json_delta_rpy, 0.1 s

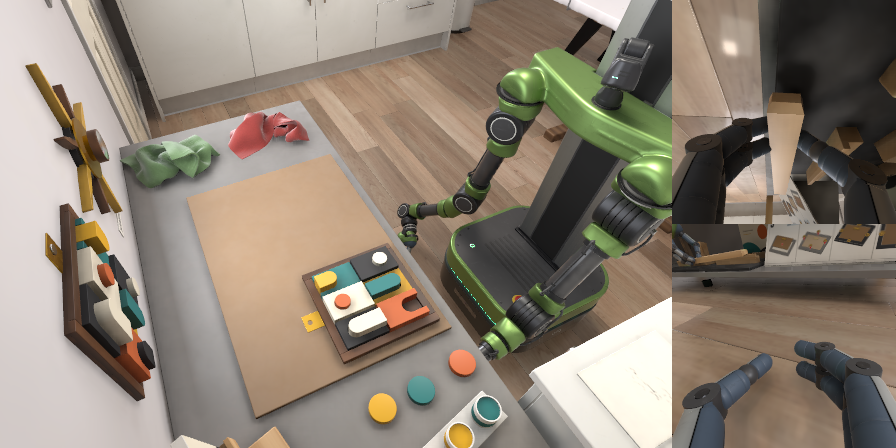R 378 -324 66, 86 40 -31, 42 -91 0, 22, tips 0 -20 145, 12 19 146, -12 19 146. L 687 172 132, 7 -50 -86, 100 2 7, 20, tips 0 19 144, 12 -19 146, -12 -18 146. Base. Camera 1030 560 1542, -26 -60 -76, -91 42 -1

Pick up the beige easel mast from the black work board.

{"left": {"grip": 0.04}}
